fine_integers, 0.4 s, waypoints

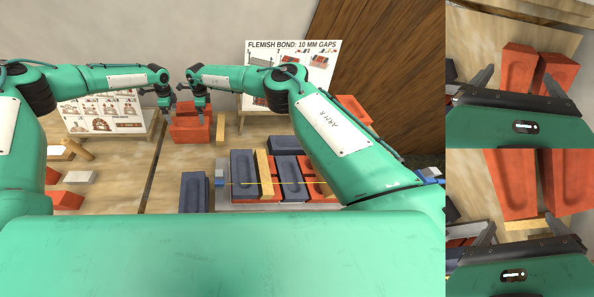R 711 96 197, 0 0 -100, 100 1 0, 110. L 711 255 197, 0 0 -100, 100 0 0, 110. Base. Head -1 56. Camera 128 1 738, 56 -1 -83, -1 -100 0
71087,9568,19696,-22103,-22260,21,11000,71117,25536,19665,-22210,-22189,35,10966,0,0,0,-141,9758

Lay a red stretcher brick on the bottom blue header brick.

70960,9660,11971,-22202,-22157,51,11000,71100,25609,11846,-22260,-22231,-33,11000,-7,-1,0,-141,9753
